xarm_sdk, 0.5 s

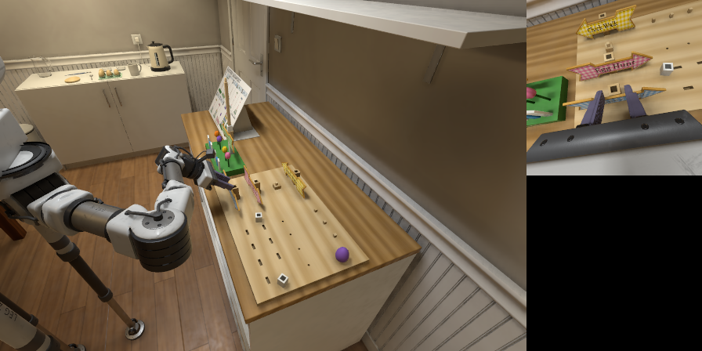R 696 104 922, 76 0 -65, 0 -100 0, 36. Base. Camera 560 -578 1498, 29 73 -62, 93 -37 1
arm.set_servo_cartesian([696.3, 104.2, 921.6, 179.6, -49.2, 0.6])
arm.set_gripper_position(280)
base.move(0.0, 0.0, 0.0)

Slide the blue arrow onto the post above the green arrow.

arm.set_servo_cartesian([713.6, 105.8, 907.5, 179.6, -49.7, 0.1])
